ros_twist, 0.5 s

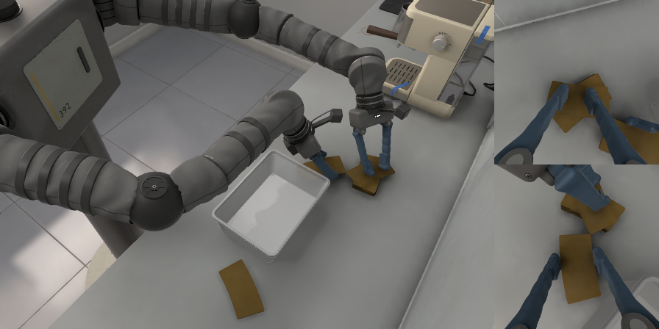R 667 137 30, 48 21 -85, 52 -85 8, 58. L 794 157 43, 35 -42 -84, -77 -64 0, 30. Camera 641 -480 776, -18 59 -79, 96 29 0

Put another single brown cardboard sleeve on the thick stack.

right_twist: {linear: {x: -0.016, y: 0.006, z: 0.024}, angular: {x: -0.01, y: 0.01, z: 0.00}}
right_gripper: {position: 0.052}
left_twist: {linear: {x: 0.000, y: 0.000, z: 0.000}, angular: {x: 0.00, y: 0.00, z: 0.00}}
left_gripper: {position: 0.030}
